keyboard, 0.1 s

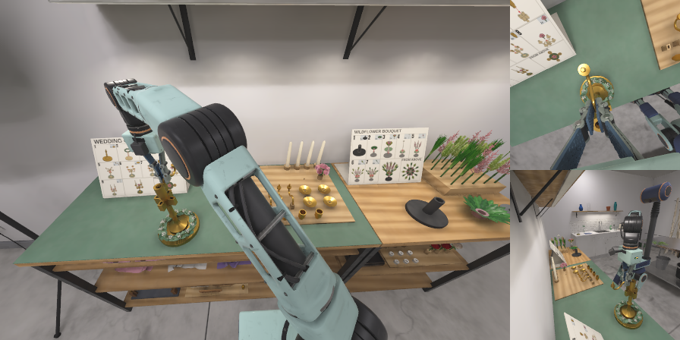R -324 410 449, 0 100 0, 100 0 -8, 7. Base. Camera 676, 0 64 77, 100 0 0

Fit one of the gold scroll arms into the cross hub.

> a1 f4 x6
